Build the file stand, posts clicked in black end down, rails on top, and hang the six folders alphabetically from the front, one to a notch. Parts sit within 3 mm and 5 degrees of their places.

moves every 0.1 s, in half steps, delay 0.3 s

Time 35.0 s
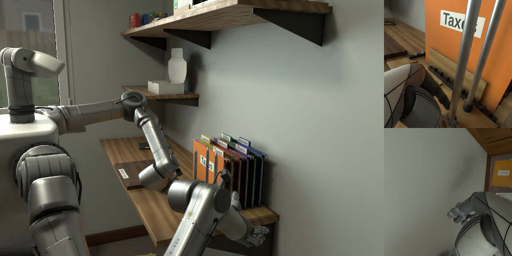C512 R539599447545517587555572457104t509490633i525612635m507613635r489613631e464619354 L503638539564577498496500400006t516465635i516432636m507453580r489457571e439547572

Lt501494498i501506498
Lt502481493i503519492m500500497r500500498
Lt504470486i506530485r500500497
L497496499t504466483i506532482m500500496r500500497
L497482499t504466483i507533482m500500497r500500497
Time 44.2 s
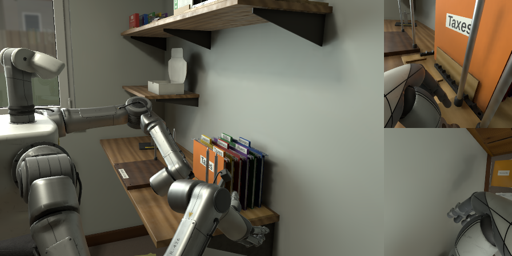C512 R539599447545517587555572457104t509490633i525612635m507613635r489613631e465619354 L509636529563577510515501401017t515473635i516426635m506453580r489457571e447552558

hold
hold
L511500502
L528502505
L538504506
L541506506499502498500t501497500i500502500
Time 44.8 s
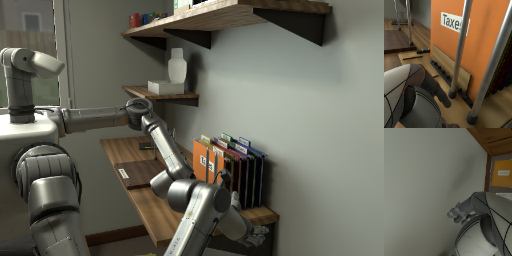C512 R539599447545517587555571457104t509490633i525612635m507613635r489613631e465619354 L510636526563577509514500401017t515473635i516426635m506453580r489457571e448553556

L533504506t501494500i500505500
L525502505t501494500
L511500502t501495500i500505500
Lt501495500i500506500
Lt501495500
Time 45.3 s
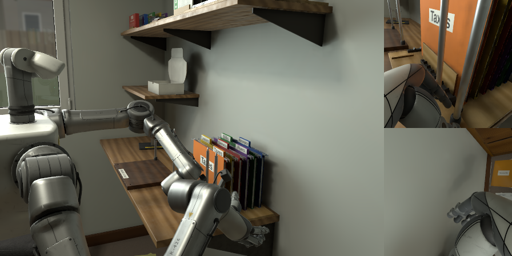C512 R539599447545517587555572457104t509490633i525612635m507613635r489613631e465619354 L520638527564577509513500401011t515469635i517429636m506453580r489457571e449555554

L498496501t501495500i501506500
Lt501495500i501506500
Lt500499500i500504500
Lt501488495i502513495m500500499r500500499
Lt503475489i505525488m500500497r500500497
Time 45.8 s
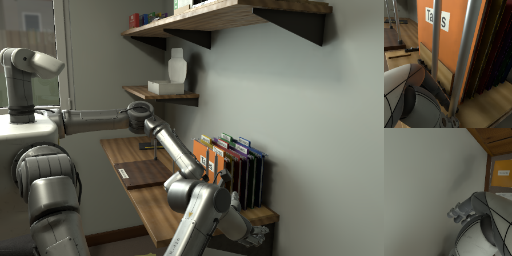C512 R539599447545517587555571457104t509490633i525612635m507613635r489613631e465619354 L521638528564577508513500401001t516462635i517436636m506453580r489457571e449556554

L497496499t505465483i507532482
L496482501t504466483m500500497r500500497
L493464500t504466484m500500497r500500497
L478452500t504466484i506531484m500500497r500500497
L460448505500498500500t504466484m500500497r500500497
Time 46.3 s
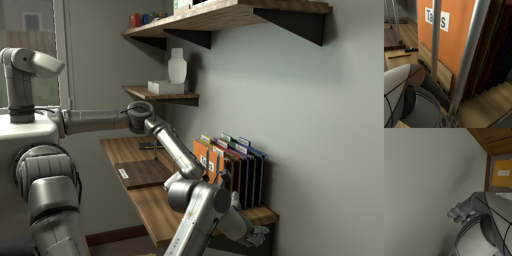C512 R539599447545517587555572457104t509490633i525612635m507613635r489613631e465619354 L521638527564577508513500401000t517461634i517439635m506453577r489457568e449555554

L439460527500494500500t504466484m500500497r500499497
L420478552497492499500t504466484m500500497r500499497
L412490570497490499500t504467484i506532483m500500497r500499497
L411496575500490500500t504467484m500500497r500499498
L413500574500490500500t504467484m500500497
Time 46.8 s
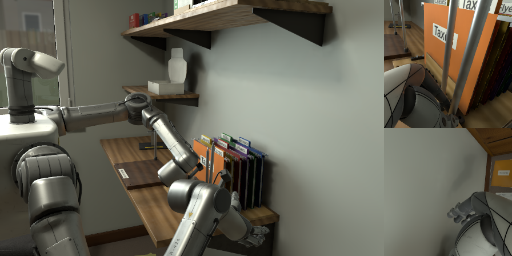C512 R539599447545517587555572457104t509490633i525612635m507613635r489613631e465619354 L512627531564576510515500401000t517460634i518439635m506453573r489456563e444545563

L411500572498488501500t504467484m500499497r500498499
L413500574499486503500t504467484
L415500577501486502500t504467484
L417500581500486500500t504467484
L419500584500486500500t504467484
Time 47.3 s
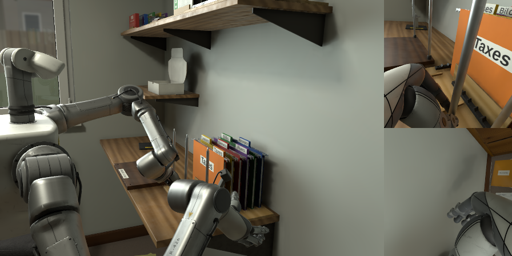C512 R539599447545517587555572457104t509490633i525612635m507613635r489613631e464619354 L489626550563576514524498403000t517460634i517439635m507452568r489454561e431541580

L422500585500484500500t504467484
L425498585501484502500t504467484
L428498586499484503500t504467484
L430498589500482500500t504467484e424486545
L433498589500482500500t504467484
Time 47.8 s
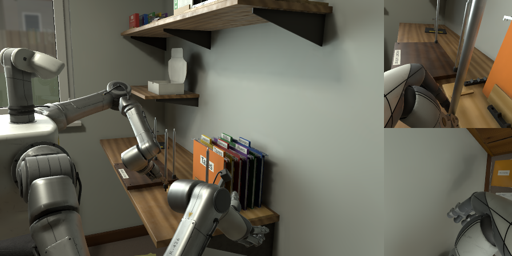C512 R539599447545517587555571457104t509490633i525612635m507613635r489613631e464619354 L468626572561576521536498407000t517460634i517439635m507451568r489453560e414539596

L435498590501482502500t504467484
L435498590501482502500t504467484
L437498592500480500500t504467484
L438498593500480500500t504467484
L439496592501480502500t504467484e422490517
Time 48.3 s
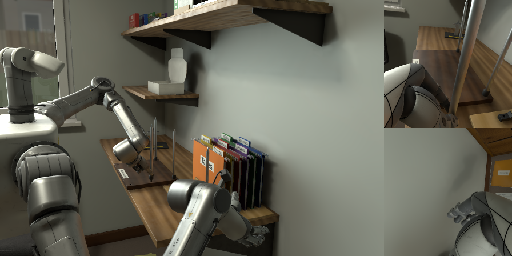C512 R539599447545517587555572457104t509490633i525612635m507613635r489613631e464619354 L451626596556577530550498413000t517460634i517439635m507451568r489453560e391536607

L439496592501482502500t504467484e427490511
L441496591503482501500t504467484e429494510
L438498590502480499500t504467484e428496508
L437498592500480500500t504467484
L439496592501480502500t504467484
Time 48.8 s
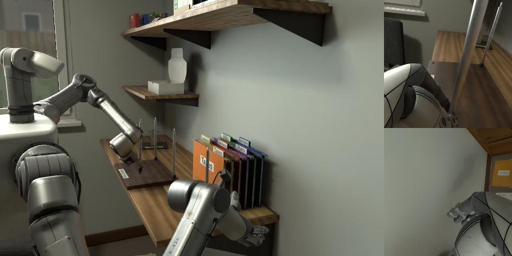C512 R539599447545517587555571457104t509490633i525612635m507613635r489613631e464619354 L435626621550577540564498423000t517460634i517439635m507451568r489453560e369533612

L439496592503482501500t504467484
L441496591502482499500t504467484
L440496589500480500500t504467484e460504498
L438496590501480502500t504467484e472502498
L440496589503482501500t504467484e477504499
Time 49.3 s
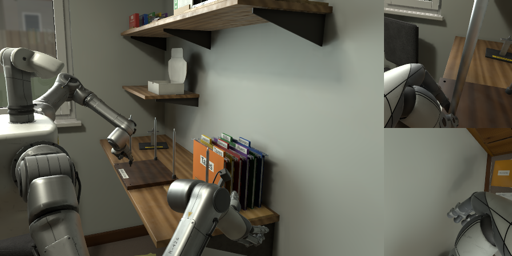C512 R539599447545517587555571457104t509490633i525612635m507613635r489613631e464619354 L420626644543577547575499434000t517460634i517439635m507451568r489453560e355534613

L445496583502484499500t504467484e483506500
L450496575500484500500t504467484
L462496558500488500500t504467484
L474496537503492501500t504467484
L487498516t504467484
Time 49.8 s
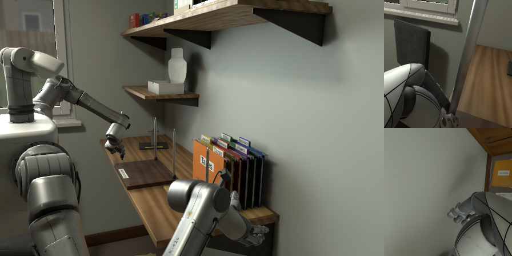C512 R539599447545517587555571457104t509490633i525612635m507613635r489613631e464619354 L404626669534577554585499447000t517460634i517439635m507451568r489453560e345535612

L495498503500498500500t504467484
L499496498t504467484
Lt504467484
Lt504467484
Lt504467484
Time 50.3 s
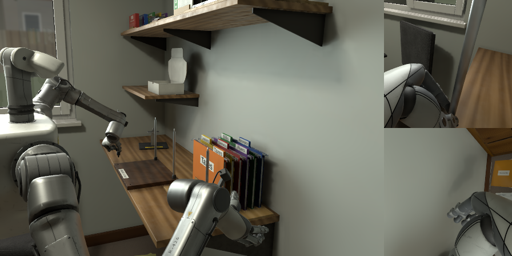C512 R539599447545518587555571457104t509490633i525612635m507613635r489613631e464619354 L398626678530577556588500453000t517460634i517439635m507451568r489453560e344536612

L501498497t504467484
L501496494t504467484
Lt504467484
Lt504467484
L499498498t504467484
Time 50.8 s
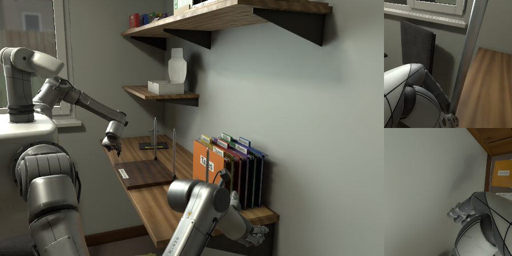C512 R539599447545518587555571457104t509490633i525612635m507613635r489613631e464619354 L398626678530577556589500453000t517460634i517439635m507451568r489453560e344536612

Lt504467484
L496508498502500499500t504467484
L494528495506500498500t504467484
L493540493506500498500t504467484
L494538495t504467484
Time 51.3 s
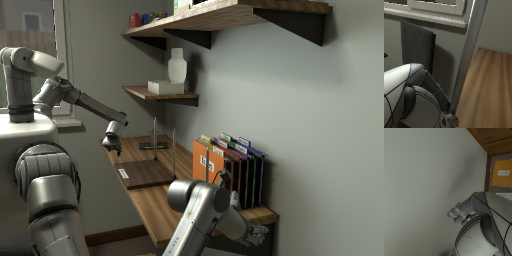C512 R539599447545518587555571457104t509490633i525612635m507613635r489613631e464619354 L398626678530577556589500453000t517460634i517439635m507451568r489453560e344536612

L495526496t504467484
L498510497t504467484
Lt504467484
Lt504467484
Lt504467484
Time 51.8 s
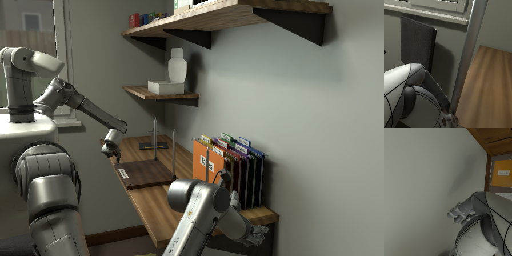C512 R539599448545518587555571457104t509490633i525612635m507613635r489613631e464619354 L397635677531575559589500453000t517460634i517439635m507451568r489453560e347540614

L499500498t504467484
L499502498t504467484
L499506498t504467484
L499512498t504467484
L499512498498500501500t504467484
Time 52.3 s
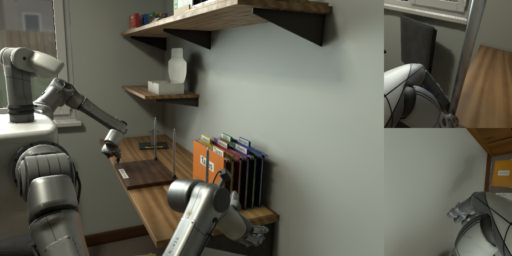C512 R539599447545518587555571457104t509490633i525612635m507613635r489613631e464619354 L397635677531575559589500453000t517460634i517439635m507451568r489453560e347540614

Lt504467484
Lt504467484
Lt504467484
Lt504467484
L499504498t504467484
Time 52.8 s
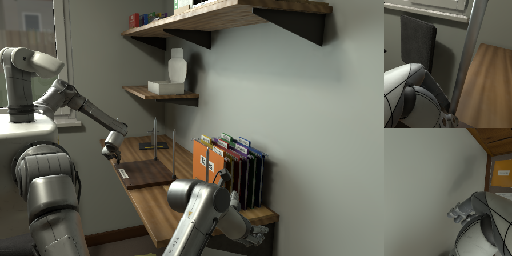C512 R539599448545518587555571457104t509490633i525612635m507613635r489613631e464619354 L397637677530576558589500454000t517460634i517439635m507451568r489453560e349541614

L499518498t504467484
L499522498t504467484
L499516498t504467484
L497516499t504468485
L498518501t504468485
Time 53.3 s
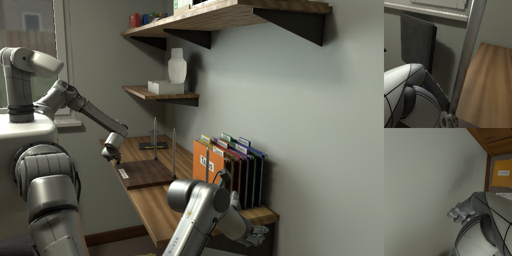C512 R539599447545517587555571457104t509490633i525612635m507613635r489613631e464619354 L397639677530575558589500454000t517460634i518438635m507451568r489453560e350542615

L499518498t504468484
L499520498t504468484
L498522501t504468484
Lt504468485
L497520499t504469485
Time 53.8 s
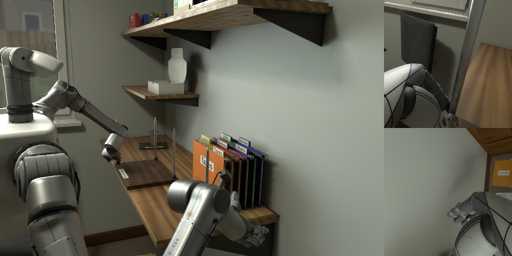C512 R539599447545517587555572457104t509490633i525612635m507613635r489613631e464619354 L397640677530575559589500454000t517459633i518438635m507451568r489453560e351543615

Lt504469485
Lt504469485
L497502502500500500500t502483494i503518493
L498498501497500499500t500499500i500501500
Lt500500499i500499500
L497500499t500500499
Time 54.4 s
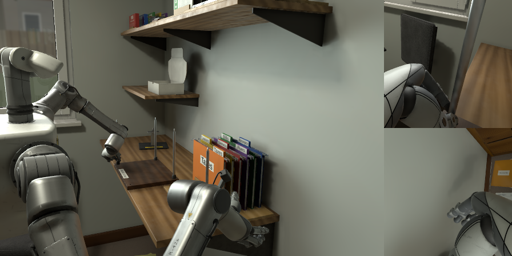C512 R539599447545517587555572457104t509490633i525612635m507613635r489613631e464619354 L397640677530575559589500454000t517459633i518438635m507451568r489453560e350543615

Lt500500499i500500499
Lt500501500i500500499
L495492489500502500500t499504500i499496499m500500501
L489480469t498510501i498491500m500499504r500502505
L499472445500508500500t498510501i498490500m500502507r500503507
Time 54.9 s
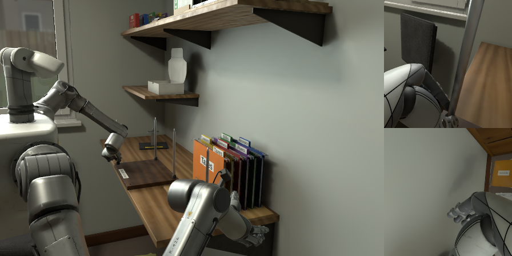C512 R539599447545518587555571457104t509490633i525612635m507613635r489613631e464619354 L397640677531575558589500454001t517461633i518435635m507451568r489453560e350542615

L519472424500516500500i499495501m500501505r500503507
L544480415500522500500i500499500m500501507r500501506
L564490416500528500500m500500506e527490501
L574498420498530501500m500501504
L575498422499532503500m500500502r500500501
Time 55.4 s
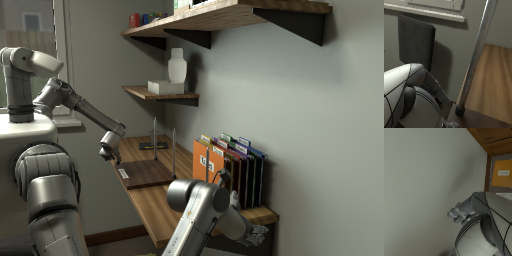C512 R539599447545517587555571457104t509490633i525612635m507613635r489613631e464619354 L401634662537575554583500445016t515472634i516425636m507453575r489457568e344539613

L572498422500532500500r500500501
L570500421500534500500
L569500419499534498500e547500502
L567500418499534498500m500500501e555500499
L569502417501532497500
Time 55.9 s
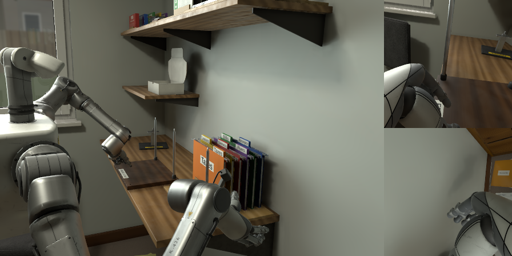C512 R539599447545518587555571457104t509490633i525612635m507613635r489613631e464619354 L421634640550576542564501423016t515472634i516426635m507453579r489457571e355538614

L567502418502528499500
L567500418500524500500
L569500417500522500500e581508491
L569500417499520498500e585508486
L569500417499518498500e584512481
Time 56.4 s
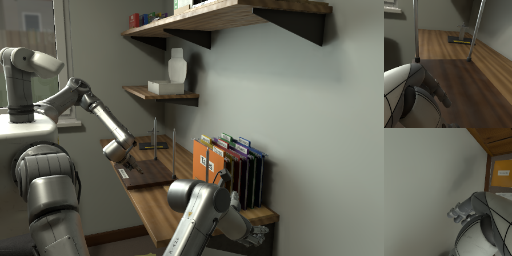C512 R539599447545518587555571457104t509490633i525612635m507613635r489613631e464619354 L441635618560576527541501409016t515472634i516426635m507453580r489457571e371539613

L567500418500518500500e584514477
L569500417498516501500e586512473
L569500417498514501500e585512469
L569500417500514500500e583514465
L567500418500516500500e578514461
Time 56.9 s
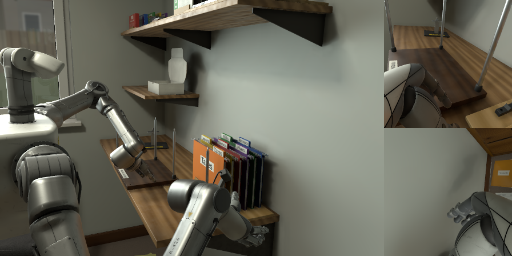C512 R539599447545517587555571457104t509490633i525612635m507613635r489613631e464619354 L460635595563576517525501403016t515472634i516426635m507453580r489457571e394542608

L569500417499514498500e574512459
L567500418499514498500e574512452
L570498418500514500500e570514450
L569500419500514500500e566514448
L567500418499514498500
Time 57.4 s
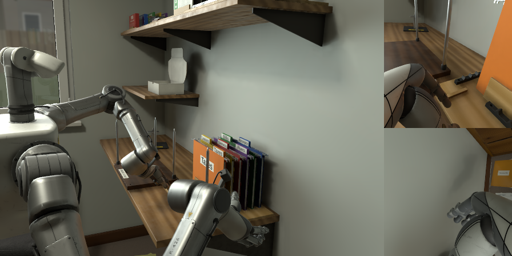C512 R539599447545518587555572457104t509490633i525612635m507613635r489613631e464619354 L479635572564576508513500401016t515472634i516426635m507453580r489457571e415545597

L565498422499514498500
L561498427500514500500
L549500440500512500500
L534498455499508498500
L519498475499504498500
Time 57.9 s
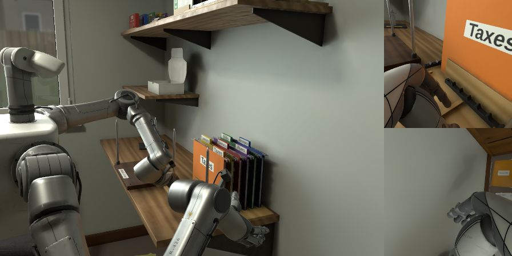C512 R539599447545517587555572457104t509490633i525612635m507613635r489613631e464619354 L498636551564577501500501400016t515472634i516426635m507453580r489457571e431549583

L506498491
hold
hold
hold
hold
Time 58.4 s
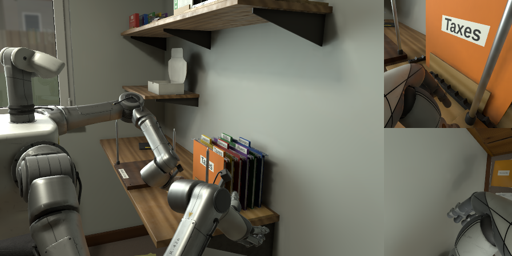C512 R539599447545517587555571457104t509490633i525612635m507613635r489613631e464619354 L503636544565576498497500400016t515472634i516426635m507453580r489457571e435550578

L495498503
hold
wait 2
L512502499
L526506499
L536506500498502501500
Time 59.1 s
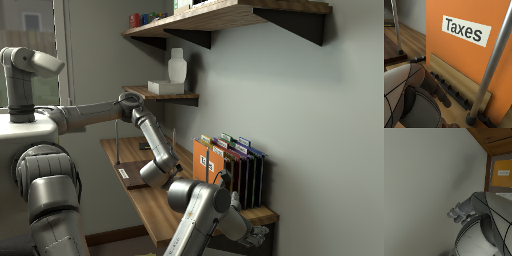C512 R539599447545517587555571457104t509490633i525612635m507613635r489613631e464619354 L503636544565576498497500400016t515472634i516426635m507453580r489457571e435550578

L540506499t501498500i500501500
L533504499t501495500i500504500
L523504499
L512500499t501496500i500504500
Lt501496500i500504500
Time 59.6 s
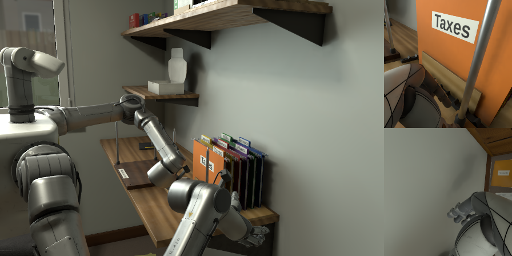C512 R539599447545517587555572457104t509490633i525612635m507613635r489613631e464619354 L512638544564577497496500400015t515471634i517426635m507453580r489457571e437552576

Li500504500
Lt500496500i500505500
Lt500496500i500505500
Li500505500
Lt501496500i501505500
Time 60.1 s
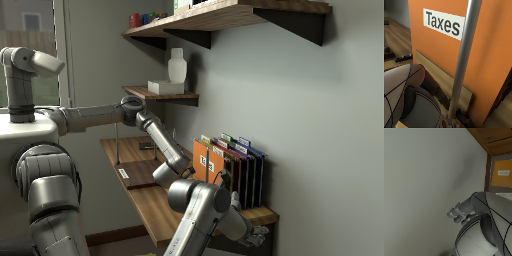C512 R539599447545517587555571457104t509490633i525612635m507613635r489613631e464619354 L514638544564577497496500400005t516465634i517433635m507453580r489457571e438553575

Lt500495498i501506498
Lt502482494i503518493m500500497r500500498
Lt503471487i505529486r500500497
L498496501t504467484i506531483m500500496r500500497
L497482499t504466484i506532483m500500497r500500497
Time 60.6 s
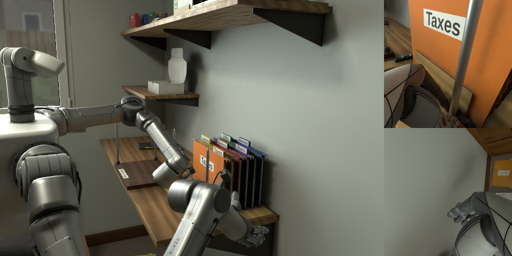C512 R539599447545517587555571457104t509490633i525612635m507613635r489613631e464619354 L514638544564577497496500400000t517462634i517438636m507453580r489457571e438553575

L496466501t504467484m500500497r500500497
L484454501t503474489i504526488m500500497r500500497
L467450505500498500500t502480493i503520492m500500497r500500497
L442460525500492500500t503477491i504523490m500500497r500499497
L421474544500486500500t503474488i504527487m500500497r500499497
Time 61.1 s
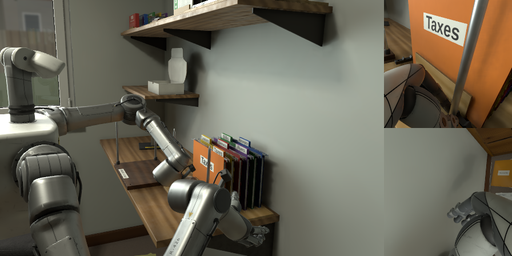C512 R539599447545517587555572457104t509490633i525612635m507613635r489613631e464619354 L514634544564577497496500400000t517460634i518439635m507453575r489456566e436549576

L414488559500482500500t504470486i506529485m500500497r500499497
L413496564500480500500t504467484i507532483m500500497r500499498
L413500564501478502500t504467484m500499497
L413502564501478502500t504468484r500498499
L413500564501478502500t504468484e454492539
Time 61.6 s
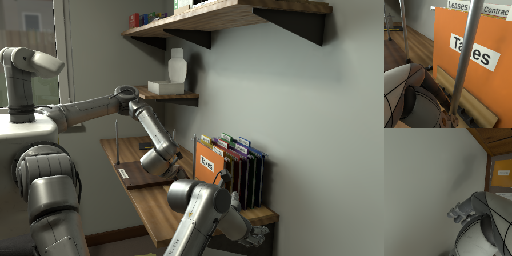C512 R539599447545517587555571457104t509490633i525612635m507613635r489613631e464619354 L497626554564576504506499400000t517460634i517439635m507453570r489455562e426543586

L413500564500478500500t504468484e451492538
L413498564500478500500t504468485
L413500564500478500500t504468485
L411500565501478502500t504468485
L411498565499478503500t504468484
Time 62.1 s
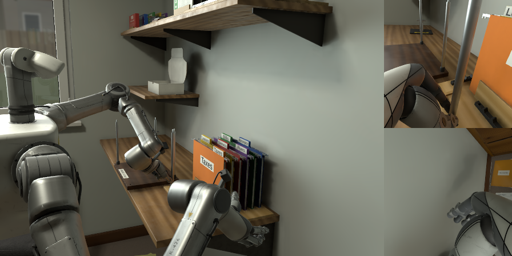C512 R539599447545517587555572457104t509490633i525612635m507613635r489613631e464619354 L474626571562577516525499403000t517459634i517439635m507452568r489453560e413541597

L413498564500478500500t504468484
L414498561500478500500t504468484
L414496561501478502500t504468485e427490528
L414496561501478502500t504468485e426484523
L419496555500480500500t504468485e426490519
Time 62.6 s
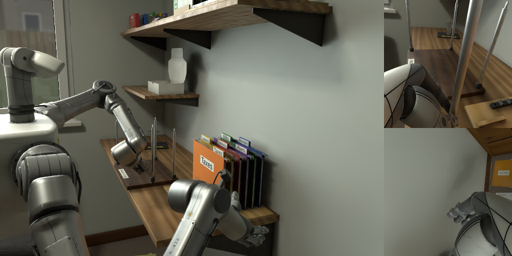C512 R539599447545517587555572457104t509490633i525612635m507613635r489613631e464619354 L454626587559577526541499409000t517459634i517439635m507452568r489453560e398540606

L429496548500482500500t504468485
L445496537501486502500t504468485
L464496525501490502500t504468485
L482498512t504468485
Lt504468484
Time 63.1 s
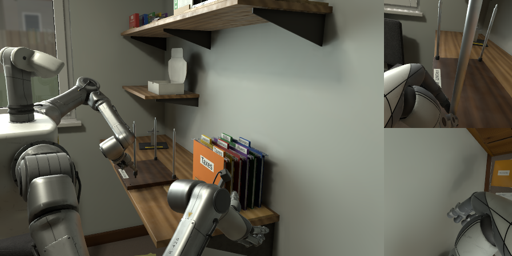C512 R539599447545517587555571457104t509490633i525612635m507613635r489613631e464619354 L431625603552577537558499419000t517459634i517439635m507452568r489453560e375537612

L497498499t504468484
Lt504468485
Lt504468485
Lt504468485
Lt504468485
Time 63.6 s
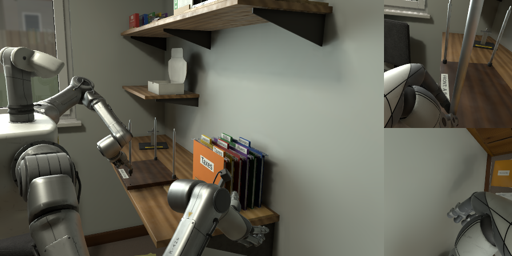C512 R539599447545517587555571457104t509490633i525612635m507613635r489613631e464619354 L428625606551577538561500420000t517460634i517439635m507452568r489453560e372537613

L499498498t504468485
Lt504468485
Lt504468485
Lt504468485
Lt504468485
L498510497502500499500t504468485
L497530495504500499500t504468485
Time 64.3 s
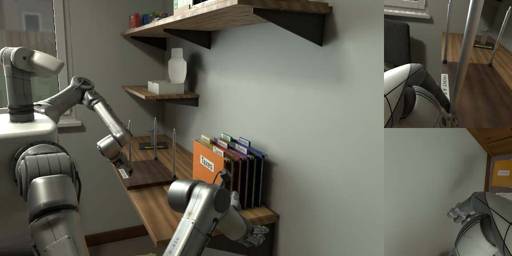C512 R539599447545517587555571457104t509490633i525612635m507613635r489613631e464619354 L428625606551577538561500420000t517460634i517439635m507452568r489453560e373537613

L498540497504500499500t504468485
L497540499504500499500t504468485
L497528499t504468485
L496512498t504468485
Lt503475489i505526488
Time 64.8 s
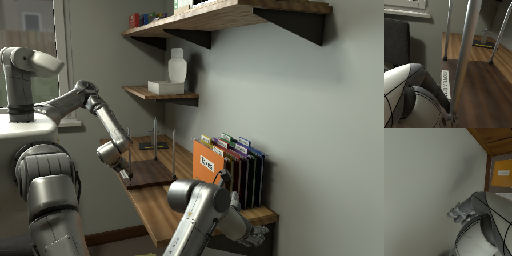C512 R539599447545518587555571457104t509490633i525612635m507613635r489613631e464619354 L428633605551576541561502420000t517460634i517439635m507452568r489453560e378543613

Lt501483494i503518493m500499499r500500499
Lt501486495i503515494
Lt501486495
L498502501498500501500t502485495
L497508499t501485495r500500501
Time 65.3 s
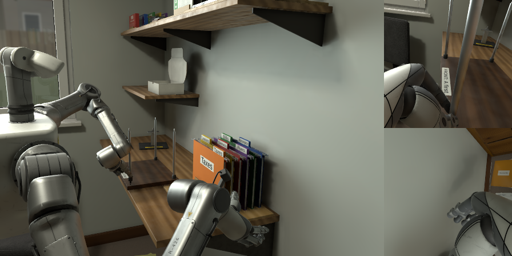C512 R539599447545517587555571457104t509490633i525612635m507613635r489613631e464619354 L427634605551576541561502420000t517460634i517438635m507451567r489453560e379545613

L497514499t502485494
L499512498t502484494
Lt502484494
L497500499t502484495
hold
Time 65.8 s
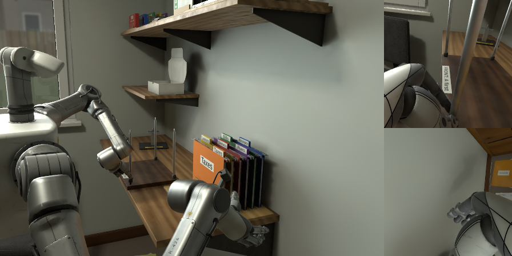C512 R539599447545517587555571457104t509490633i525612635m507613635r489613631e464619354 L428637605550576540561502420000t517461634i518439635m507451567r489453560e380546613

hold
L497506499
L497520499
L498526501
L498520501
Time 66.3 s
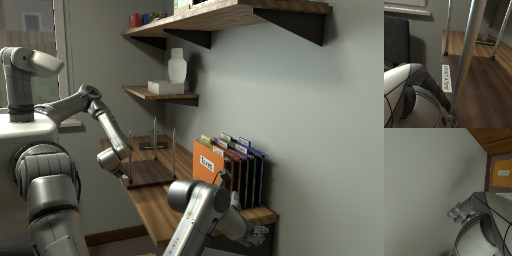C512 R539599447545517587555571457104t509490633i525612635m507613635r489613631e464619354 L427638605550576540561502420000t517461634i518439635m507451567r489453560e380547613

L497518499t502482493i502518493m500501501
Lt503478491i503522491
L499516503t503475490i504525489
L499518503t503472488i505528487
L500518500t503470486i506531484
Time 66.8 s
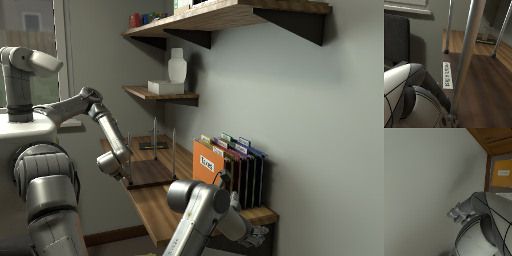C512 R539599447545517587555572457104t509490633i525612635m507613635r489613631e464619354 L427640605551576541561502421000t517460634i518438635m507452568r489453560e381549613

Lt504468485i507533483
Lt504469485
Lt504469485
Lt503469485
L499498503500500500500t502484494i503518493
L498496501498500501500t500501500i500501500
L500496500i500499500
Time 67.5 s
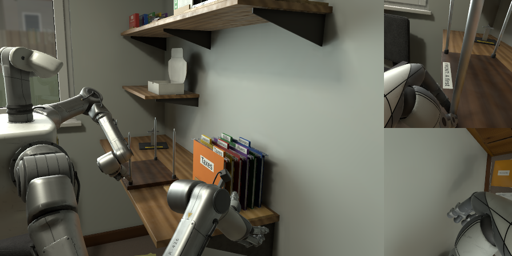C512 R539599447545517587555572457104t509490633i525612635m507613635r489613631e464619354 L427640605551575541561503421000t517458633i518438635m507452568r489453560e381550613

hold
Lt500499500i500500499
Lt500500499i500500499
L492492491498502501500t499504500i499496500
L479480476t498510500i499491500m500499504r500502505
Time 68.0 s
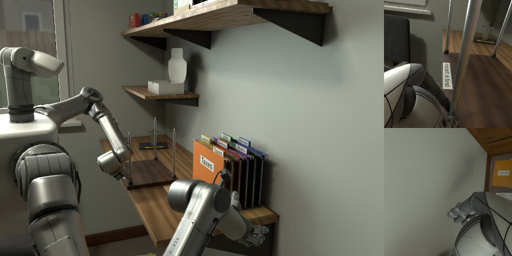C512 R539599447545517587555571457104t509490633i525612635m507613635r489613631e464619354 L427640605550576541561502421001t517461634i517436636m507452568r489453560e381549613

L487474456494502502500t499506500i499496500m500500504
L518478437485506503500t499505500i500497500m500500505r500502507
L558488446485508503500m500502507r500501505
L590496480492510503500r500501505
L606500510497510499500t500501501e550494481
